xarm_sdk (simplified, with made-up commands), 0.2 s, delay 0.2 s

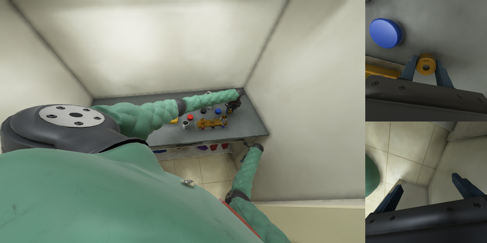R 732 -233 577, 0 0 -100, 95 -30 0, 110. L 912 78 838, -1 0 -100, 71 -71 -1, 39. Base. Head 34 55. Camera 126 40 1677, 46 32 -83, 56 -83 -1
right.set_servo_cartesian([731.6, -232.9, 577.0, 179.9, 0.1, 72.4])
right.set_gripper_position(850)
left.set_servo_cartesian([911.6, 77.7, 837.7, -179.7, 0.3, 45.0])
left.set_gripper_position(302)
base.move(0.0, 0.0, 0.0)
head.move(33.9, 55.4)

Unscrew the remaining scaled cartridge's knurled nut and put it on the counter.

right.set_servo_cartesian([731.7, -233.0, 576.9, 179.9, 0.1, 72.4])
left.set_servo_cartesian([911.6, 78.1, 826.6, -179.7, 0.3, 45.1])
left.set_gripper_position(1)
